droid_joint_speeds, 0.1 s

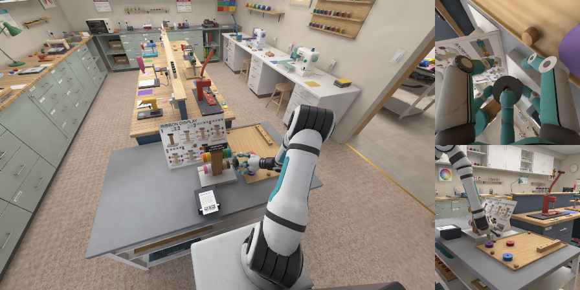R joints 40 47 115 84 63 105, 556 -124 86, 61 65 -46, -76 65 -8, 57, tips 0 -53 147, 50 -17 147, 20 29 148, 13 -17 94, -35 -10 148. Torso joints 675. Base. Camera 20 162 844, 67 -20 -71, -28 -96 0

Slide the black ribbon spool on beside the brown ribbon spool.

[-0.14, -0.06, 0.15, 0.18, -0.05, -0.09, 0.74, 0.000, 0.000, 0.000, 0.000, 0.000, 0.000, 0.000, 0.000, 0.000, 0.000, 0.000, 0.000, 0.000, 0.000, 0.000, 0.000, 0.000, 0.000, 0.00]
